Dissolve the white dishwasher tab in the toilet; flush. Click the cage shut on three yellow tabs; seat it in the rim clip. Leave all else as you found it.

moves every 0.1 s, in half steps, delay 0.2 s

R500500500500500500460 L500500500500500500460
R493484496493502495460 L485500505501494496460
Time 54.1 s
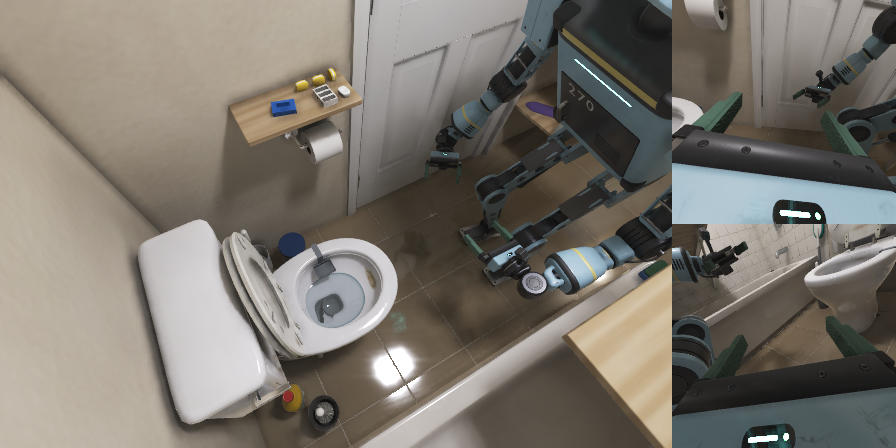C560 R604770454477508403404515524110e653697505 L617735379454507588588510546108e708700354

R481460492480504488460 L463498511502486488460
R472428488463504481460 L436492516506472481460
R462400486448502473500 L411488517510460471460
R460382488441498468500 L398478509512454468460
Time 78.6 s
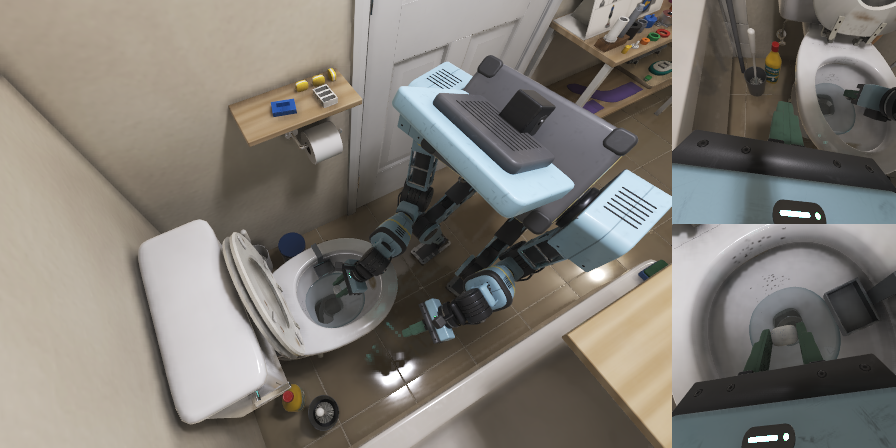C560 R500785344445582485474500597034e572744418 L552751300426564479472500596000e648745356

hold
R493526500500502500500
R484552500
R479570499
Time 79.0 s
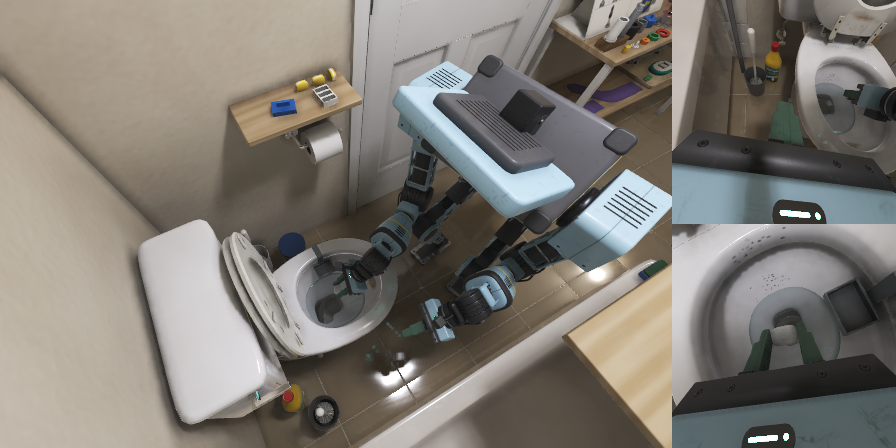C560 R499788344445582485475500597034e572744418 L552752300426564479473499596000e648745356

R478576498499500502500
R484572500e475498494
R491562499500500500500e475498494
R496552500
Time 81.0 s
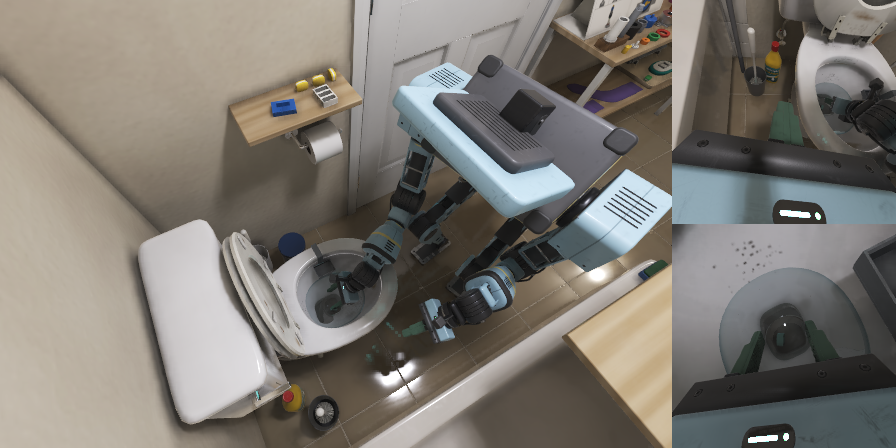C560 R494812344444582486476500597057e564744415 L552752300426564479473499596000e648745356

hold
R500474500500500500504
R500446500
R500424500
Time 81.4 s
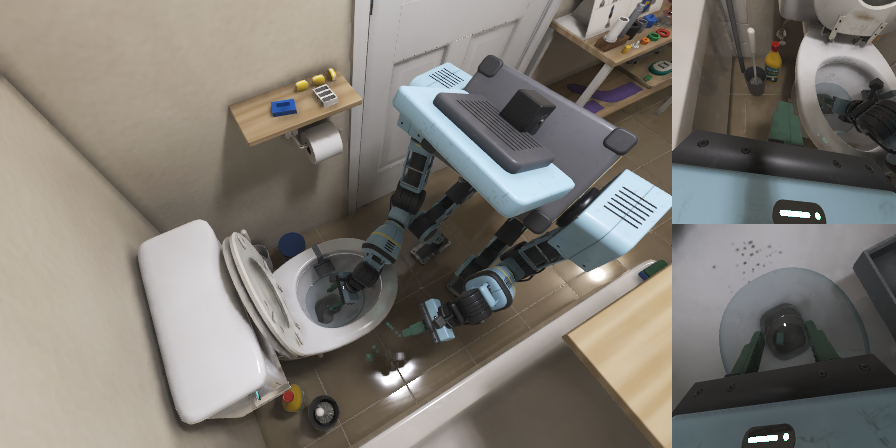C560 R494810344444582486476500597061e565744415 L552752300426564479473499596000e648745356

R499412502e511504509
R499408502e506502506
R499406502e504500498
R500408500e503498490
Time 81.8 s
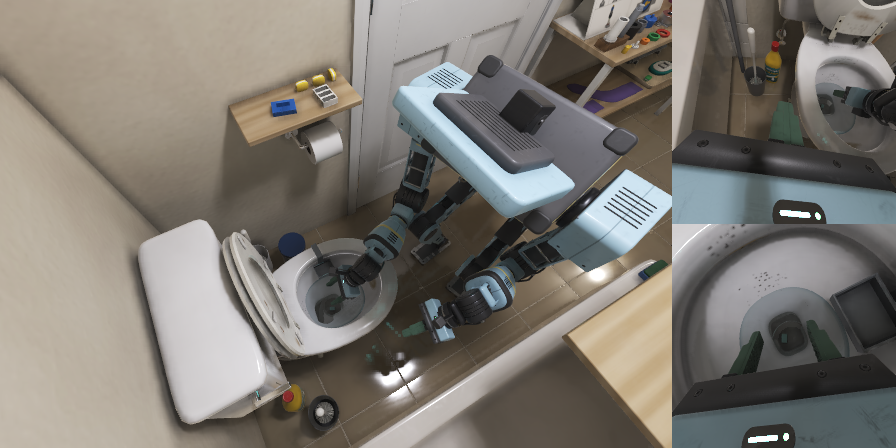C560 R494789344444582486475500597061e568744417 L552752300426564479473499596000e648745356

R500414500e499496486
R498428499e497496486
R498448499
R500474500
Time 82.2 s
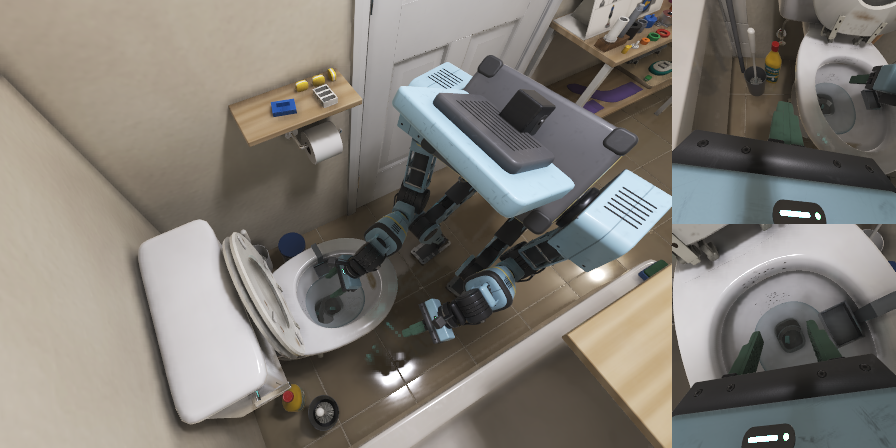C560 R494773344444582486475500597061e568744415 L552752300426564479473499596000e648745356

R500492500
hold
hold
hold
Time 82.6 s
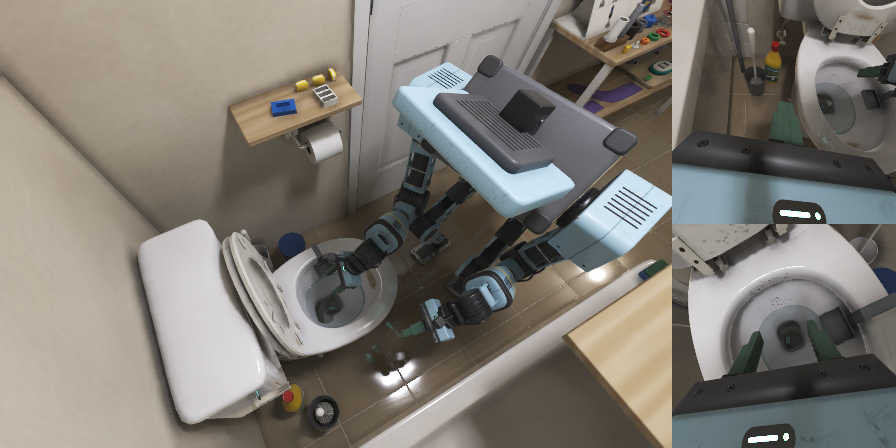C560 R494769344444582486475500597061e568744414 L552752300426564479473499596000e648745356

hold
hold
hold
hold
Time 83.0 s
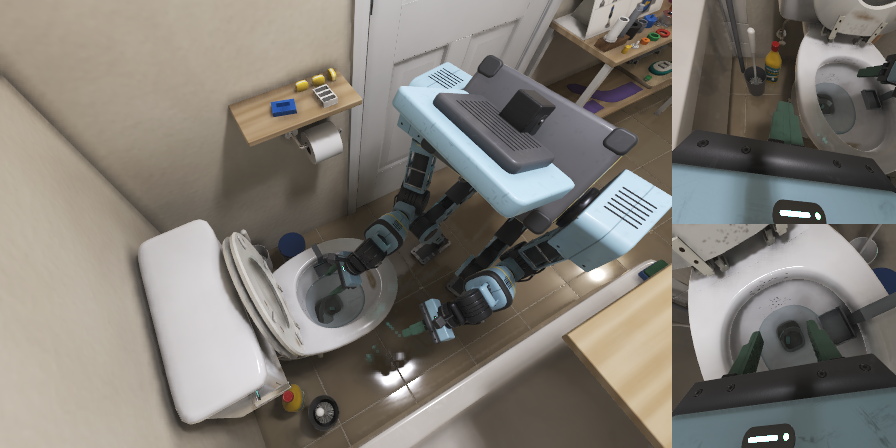C560 R494769344444582486476500597061e568744414 L552752300426564479473499596000e648745356

hold
L480480490499502502500
L457456479499504502500
L440440468499504502500
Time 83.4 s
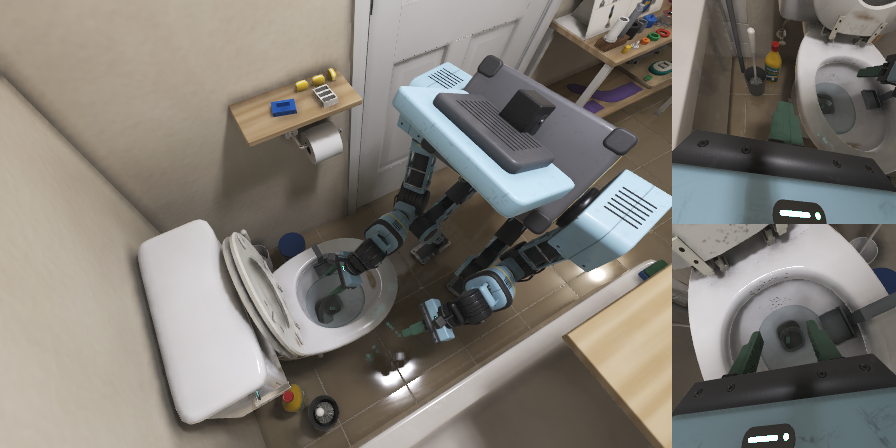C560 R494769344444582486476500597061e568744414 L550750300426564479473500596000e646745355

L432434466499504502500
L430430465499504502500e413484438
L428428464498504503500e417478436
L430430465500504504500e420470443
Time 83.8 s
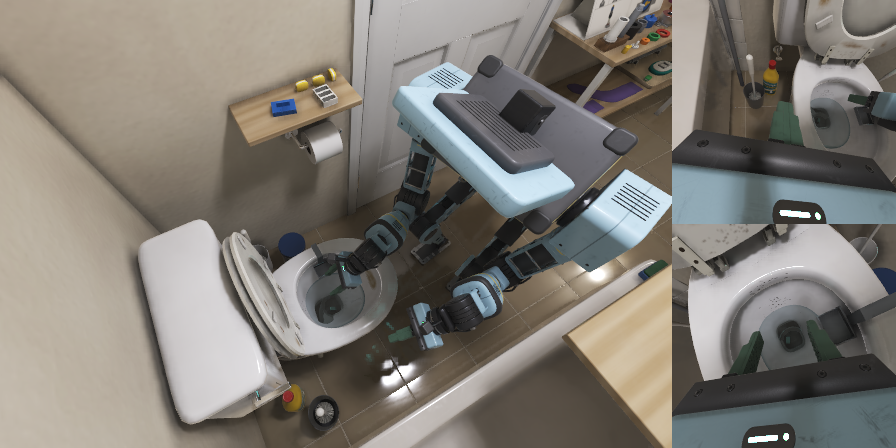C560 R494769344444582486476500597061e568744414 L536736293424563482476500597000e628743343

L430430465e421462445
L430430465499504502500
L430430465498504503500
L430430465498504503500
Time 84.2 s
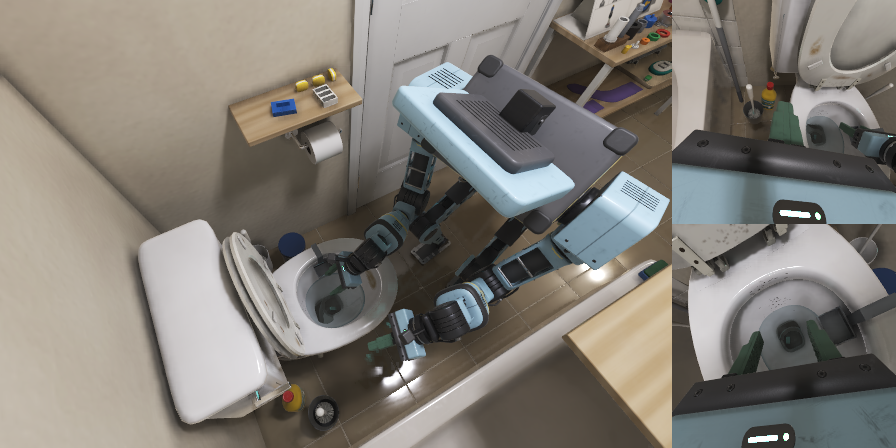C560 R494769344444582486476500597061e568743414 L520721285422561484479500598000e610735331

L428430464498504503500
L428432464500504504500e442438449
L427438463
L423450458499502502500
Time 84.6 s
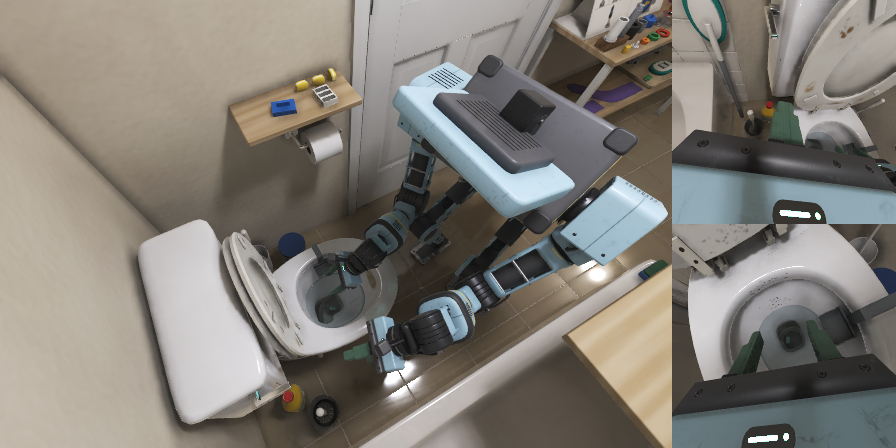C560 R494769344444582486476500597061e568744414 L502705276420559486483500599000e596722320

L415464456499502502500
L414484453
L416496454
L429502459
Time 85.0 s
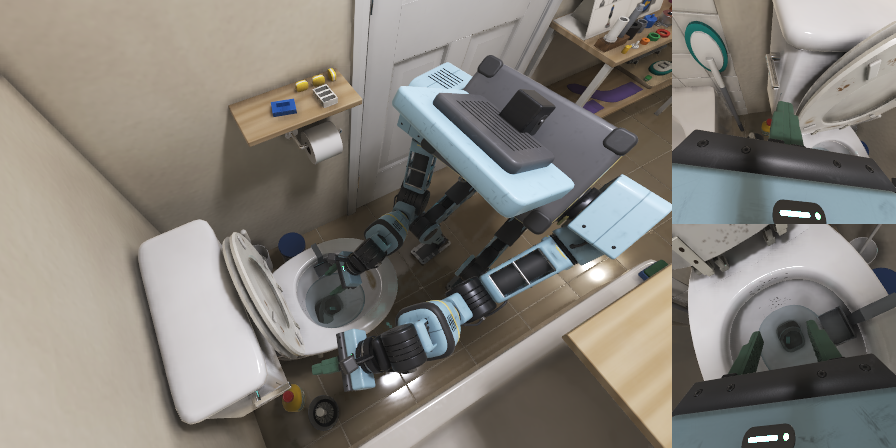C560 R494769344444582486476500597061e568744414 L486698268420558487484500599000e585705311

L446504470
L471504482499498502500
hold
L499504497
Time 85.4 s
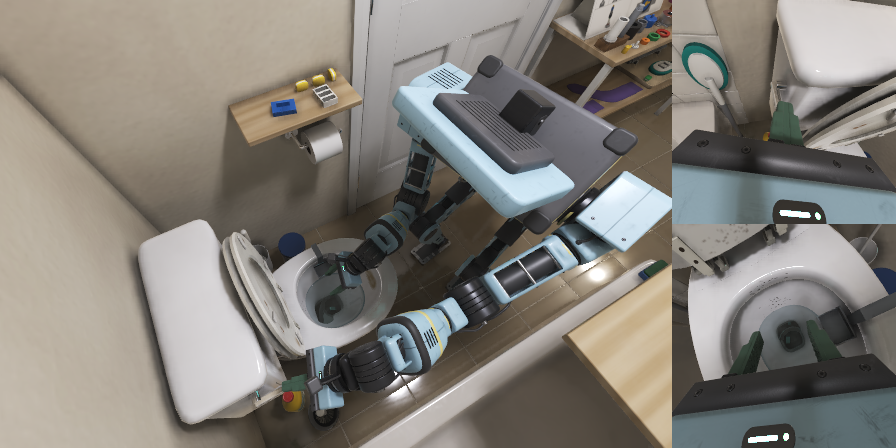C560 R494769344444582486476500597061e568744414 L474699261420558487484500599000e580691306

hold
hold
L500500500
hold
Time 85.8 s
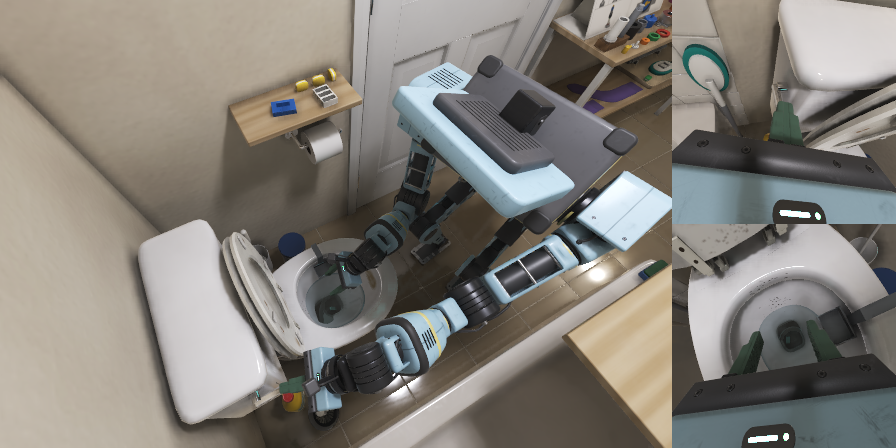C560 R494769344444582486476500597061e568744414 L474699261420558487484500599000e580691306

hold
hold
hold
hold
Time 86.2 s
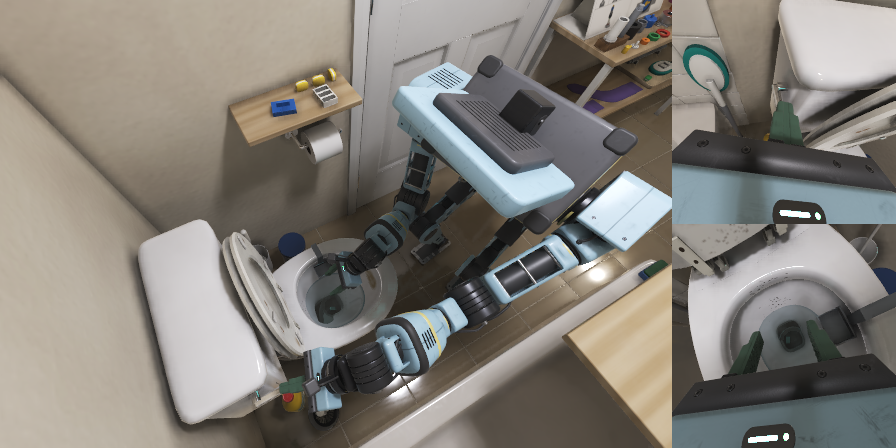C560 R494769344444582486476500597061e568744414 L474699261420558486484501599000e580691306

hold
hold
hold
hold
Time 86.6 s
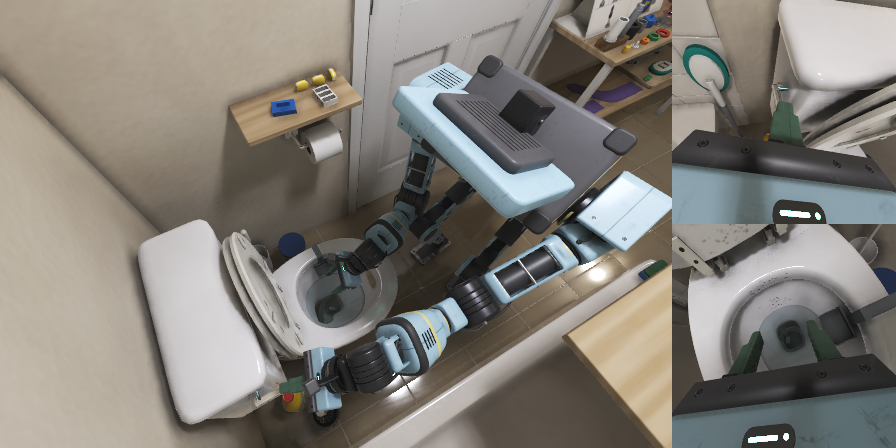C560 R494769344444582486476500597061e568744414 L474699261420558486484500599000e580691306

hold
hold
hold
hold
